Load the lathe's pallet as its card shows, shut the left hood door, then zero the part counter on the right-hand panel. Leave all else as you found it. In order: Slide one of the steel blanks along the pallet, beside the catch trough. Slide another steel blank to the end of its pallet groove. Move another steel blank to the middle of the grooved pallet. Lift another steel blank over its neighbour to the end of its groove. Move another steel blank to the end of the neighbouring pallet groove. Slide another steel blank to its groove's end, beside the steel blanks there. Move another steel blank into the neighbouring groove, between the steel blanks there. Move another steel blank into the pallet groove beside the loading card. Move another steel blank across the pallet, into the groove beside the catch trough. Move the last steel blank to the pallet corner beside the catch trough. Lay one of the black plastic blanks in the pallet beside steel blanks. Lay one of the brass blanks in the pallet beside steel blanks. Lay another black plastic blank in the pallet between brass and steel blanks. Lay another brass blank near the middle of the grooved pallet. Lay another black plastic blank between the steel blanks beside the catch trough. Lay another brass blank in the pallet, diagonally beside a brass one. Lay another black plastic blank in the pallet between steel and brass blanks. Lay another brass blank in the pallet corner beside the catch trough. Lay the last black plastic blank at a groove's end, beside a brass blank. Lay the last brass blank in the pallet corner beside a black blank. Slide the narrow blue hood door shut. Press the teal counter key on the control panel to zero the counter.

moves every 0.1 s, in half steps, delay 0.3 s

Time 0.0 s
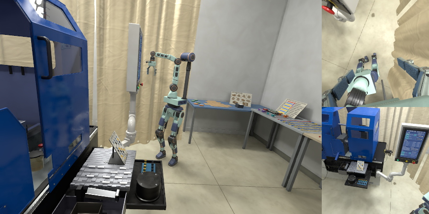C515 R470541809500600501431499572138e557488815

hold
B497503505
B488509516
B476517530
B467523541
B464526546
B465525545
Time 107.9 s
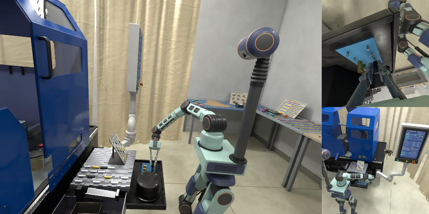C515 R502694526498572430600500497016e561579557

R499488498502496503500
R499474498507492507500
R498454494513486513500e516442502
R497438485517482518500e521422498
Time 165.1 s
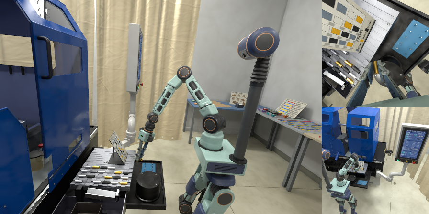C515 R475654484473595485557528577017e537511505

R485494478518480517500e483488379
R482494481522480519500e486496384
R482496481523480520500
R482500481523478520500
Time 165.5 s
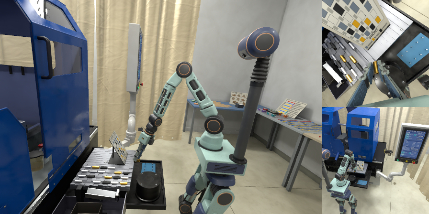C515 R472652478463593493541523588017e532506480

R483502482522478519500
R483504482522480519500
R483504482522480519500
R483506482523478520500
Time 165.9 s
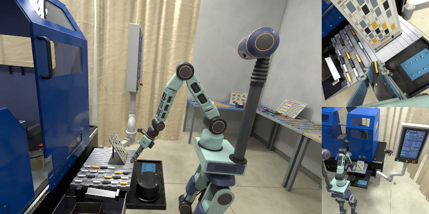C515 R468652474450586500523513596017e529509458

R483508485522478521500
R484516487520480518500
R487528487517482515500
R492532491512488511500
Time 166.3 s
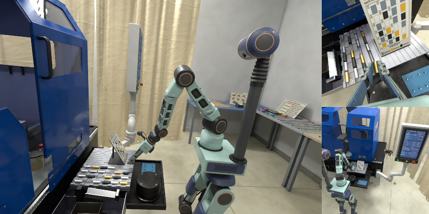C515 R464653470437578504505499600017e526517442

R497530495
R499520498
hold
hold
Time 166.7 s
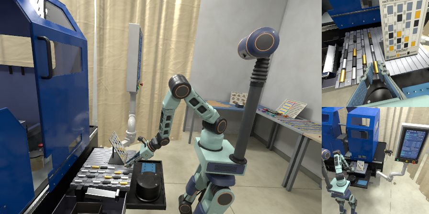C515 R461658467429570505495488599017e520528433

hold
R501504502
R501510502
R501508502
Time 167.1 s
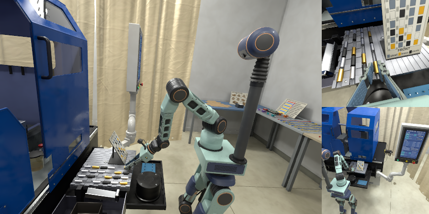C515 R461660467429570505495488599017e519529433

R501504502500500500513
hold
hold
hold
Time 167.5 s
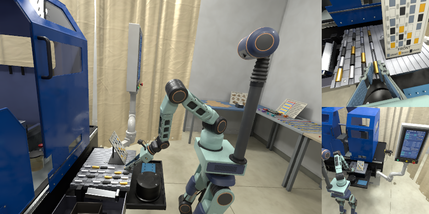C515 R461662468429570505495488599017e518531432

hold
R499490498
R501478497e517480496
R500462493
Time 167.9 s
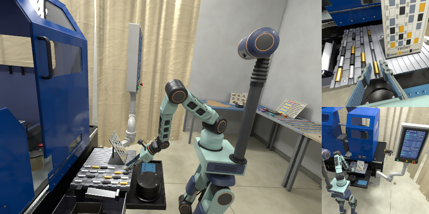C515 R462662468429570505495488599030e518531432

R496448483497500499500
R494432470495500496500
R493422461494500494500
R491416455494502494500
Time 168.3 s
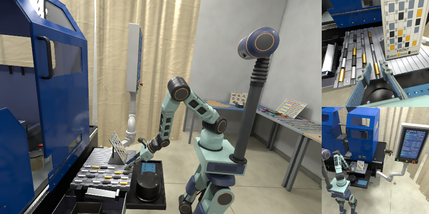C515 R461655466429570505495488599030e524522433

R491418455493500493500
R491418455491500494500
R491420458492500496500
R492428460494500494500
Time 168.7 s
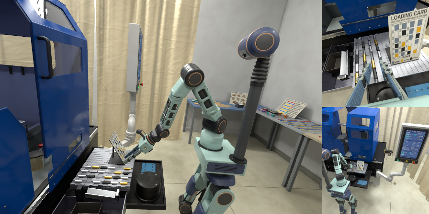C515 R460638458432573502495493600030e542505441

R491440465495500496500
R494458477496500498500
R497476485
R498488494
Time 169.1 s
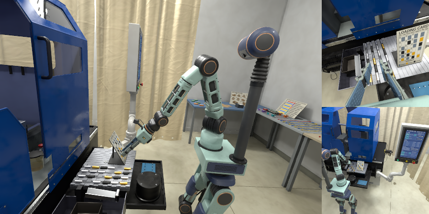C515 R458621449435576498495498600030e556496449

hold
hold
hold
R493492493498500501500
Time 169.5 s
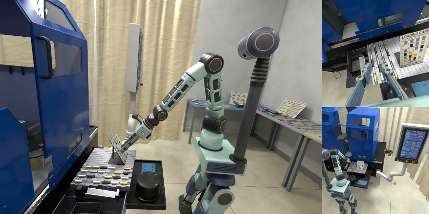C515 R457616446436577497495500600030e558495450

R485482486499498506500
R472464476498496511500
R460448462496496515500
R450436454496496519500
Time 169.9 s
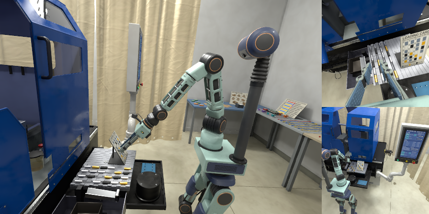C515 R456614445434575496495500600030e559495449

R447428447496494522500
R449426445494494523500
R450426444494496523514
R454428442495494525500
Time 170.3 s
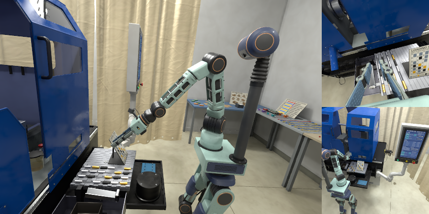C515 R446601435425566492491502600030e562494447

R456426438495494525500e510508469
R457426437495494525500
R461426432495494525500
R464426435495494525500
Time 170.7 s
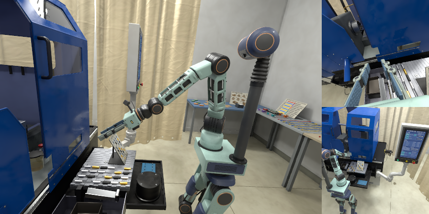C515 R435584422415551486486504599044e564495442

R466426431494494526500
R466426431494494526500
R468428432495494525500
R466426431494494526500
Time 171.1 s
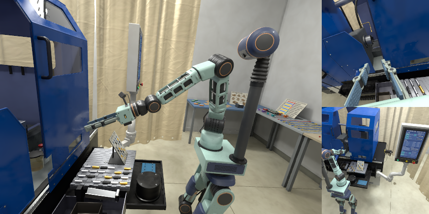C515 R427568407408533480481505598044e565498435

R466426431494494526500
R466428431495494525500
R467428430495494525500
R467428433494494526500e481534457
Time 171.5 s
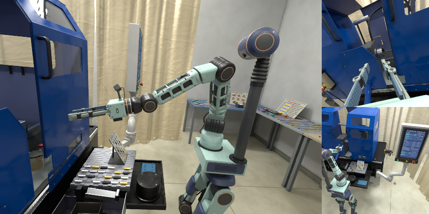C515 R419551392404515475475505597044e563502427

R465428434494494526500e476538458
R464428433495492525500e471540461
R465430434495494525500e466542465
R469434439494494523500e466544467
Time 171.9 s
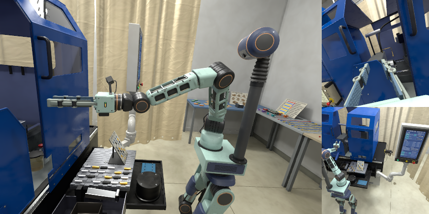C515 R412535376405495470470503595044e559510418

R473444446495494521500e468542474
R481460462497496517500
R487476480
R494488492501500504500
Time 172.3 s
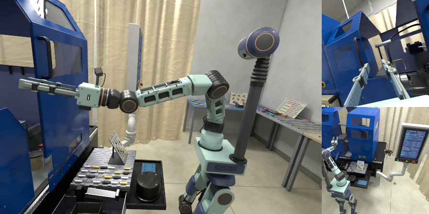C515 R405521362408478466465501594044e552519411

R500496500499500503500
hold
hold
hold
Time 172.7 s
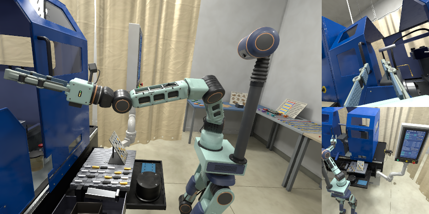C515 R403517360410474466465500594044e549522409

B500505500
B499513500
B499521500
B498525500
B498525500
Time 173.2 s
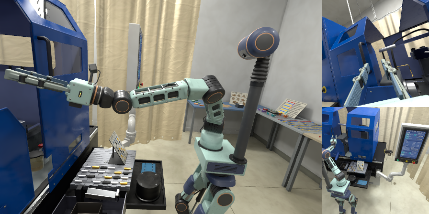C515 R403517359410474466465501594044e549522408

B499520500
B500511500
hold
hold
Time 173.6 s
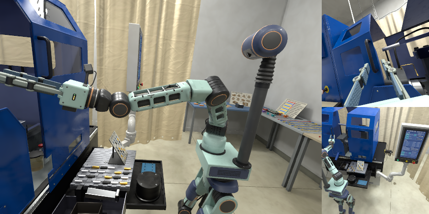C515 R404517348410474466465500594044e550522396

hold
hold
hold
hold
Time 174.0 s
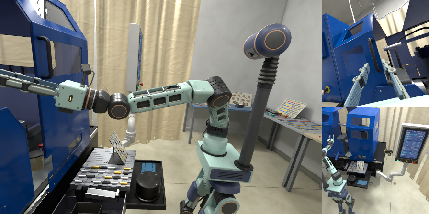C515 R404517346410474466465501594044e550522396

R493498497
R484496494
R469492487
R459488482
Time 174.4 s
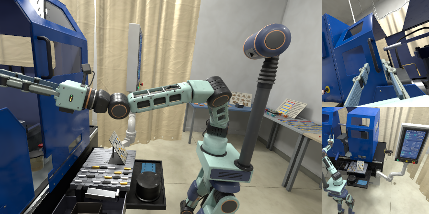C515 R403517346410474466465500594044e549522396

R452488479
R453488481
R467490486
R480494492500500500484
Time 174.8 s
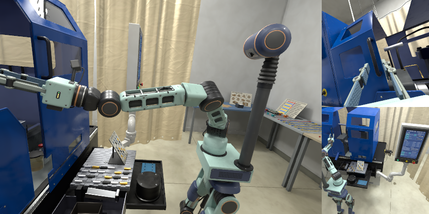C515 R395515342410474466465501594044e541529395

R489496495
hold
hold
R500500500500498500485
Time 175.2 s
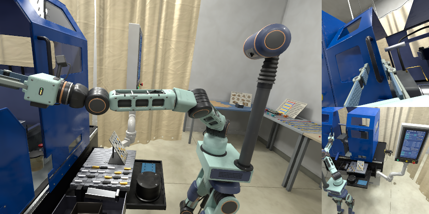C515 R389514340409474466465500594037e535535396

hold
hold
hold
hold
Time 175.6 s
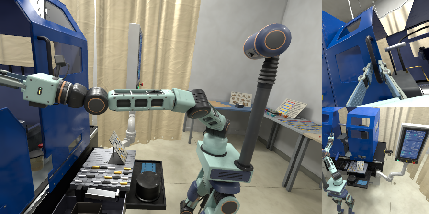C515 R389514340410474465464500593015e534535396

R498500501500502500497
hold
hold
R500500510
R499500520
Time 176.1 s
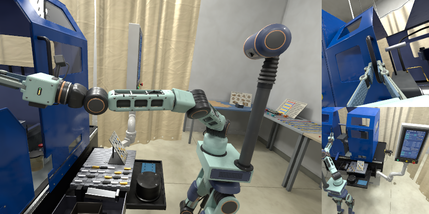C515 R389514340410474466465499594014e534536396

R498500540497504499500
R496500565497508499500
R495500595499512498500
R492498621497516499500
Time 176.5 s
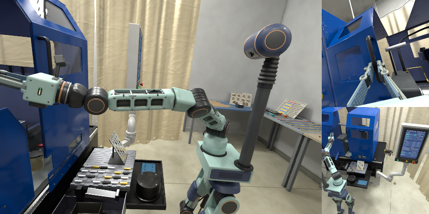C515 R389514341410474465464499593015e535533397

R489498638496518498507
R488498643496520498500e516468516
R487498642496520498500e512476514
R485498635497520499500
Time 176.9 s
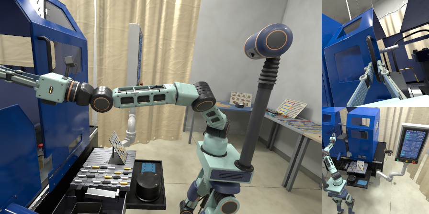C515 R389514357408474471470498596015e539525400

R485498628497518499500
R486498623497518499500
R485498614498518497500
R487498605498516497500
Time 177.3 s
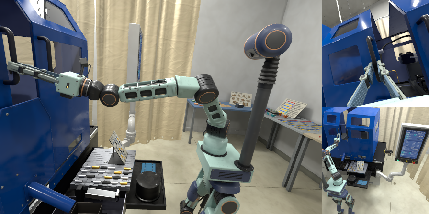C515 R389514382405473481481499598015e541520405

R487498591497510499500
R487498577497508499500
R489498566
R489500558
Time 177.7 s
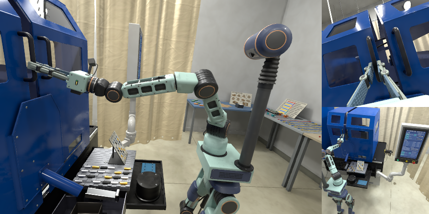C515 R388514400404474489489499599015e541516409

R489500548
R489500537
R490500531
hold
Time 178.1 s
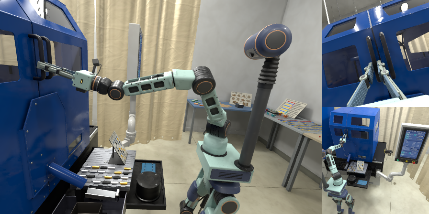C515 R387514409404474489489499599015e540513414

hold
R491500516
R492500503497504499514
R491500501497504499500
hold
